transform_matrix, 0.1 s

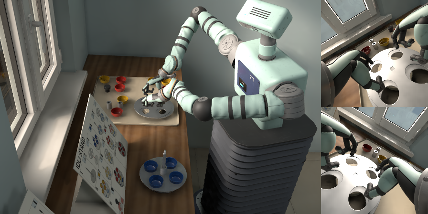R 416 -354 56, 11 33 -94, 96 -26 2, 26, tips 13 12 91, 13 66 92, 5 37 63. L 440 -271 56, -7 -33 -94, -96 26 -2, 27, tips 14 -12 90, 13 -66 91, 5 -36 62. Base. Camera 841 1094 1070, -25 -77 -58, -96 28 5
right matrix: 0.240 0.965 0.110 0.416 0.906 -0.263 0.331 -0.354 0.348 0.020 -0.937 0.056; gripper: 0.026; thumb: 0.013 0.012 0.091; index: 0.013 0.066 0.092; middle: 0.005 0.037 0.063
left matrix: -0.255 -0.964 -0.072 0.440 -0.905 0.264 -0.333 -0.271 0.340 -0.020 -0.940 0.056; gripper: 0.027; thumb: 0.014 -0.012 0.090; index: 0.013 -0.066 0.091; middle: 0.005 -0.036 0.062
base: 0.000 0.000 0.000

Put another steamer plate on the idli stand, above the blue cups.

right matrix: 0.240 0.965 0.109 0.416 0.906 -0.263 0.332 -0.352 0.349 0.020 -0.937 0.056; gripper: 0.027; thumb: 0.013 0.013 0.090; middle: 0.005 0.037 0.062
left matrix: -0.252 -0.965 -0.071 0.440 -0.906 0.261 -0.333 -0.269 0.340 -0.020 -0.940 0.055; index: 0.013 -0.066 0.092; middle: 0.005 -0.037 0.062
